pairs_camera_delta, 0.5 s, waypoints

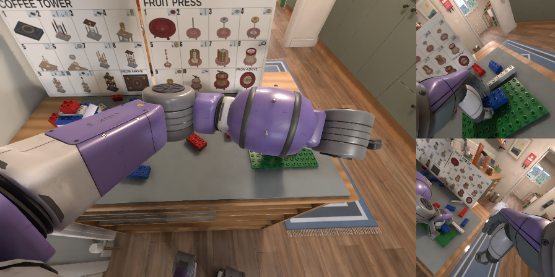R 400 -82 220, 0 57 82, -23 -80 56, 48, tips 15 14 124, 24 76 125, 6 80 125, -10 40 66. L 219 15 473, 0 56 83, 4 83 -56, 26, tips 15 -26 124, 24 -68 125, 7 -68 125, -10 -44 55. Base. Head 15 55. Camera 435, 0 -57 -82

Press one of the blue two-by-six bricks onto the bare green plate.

R: position x=+0 y=+0 z=+0 rotation rx=+0.2 ry=-0.1 rz=-0.1 grip=-15 thumb thumb_x=+0 thumb_y=+5 thumb_z=+0 index index_x=+0 index_y=-2 index_z=+0 middle middle_x=+0 middle_y=-5 middle_z=+0 ring ring_x=+0 ring_y=+1 ring_z=+0 | L: position x=+0 y=+2 z=+2 rotation rx=-0.2 ry=+0.0 rz=+0.1 grip=-15 thumb thumb_x=+2 thumb_y=-21 thumb_z=-6 index index_x=-1 index_y=+11 index_z=-3 middle middle_x=-1 middle_y=+11 middle_z=-4 ring ring_x=+0 ring_y=+1 ring_z=+1 | base forward=+0 left=+0 turn_left=+0.0
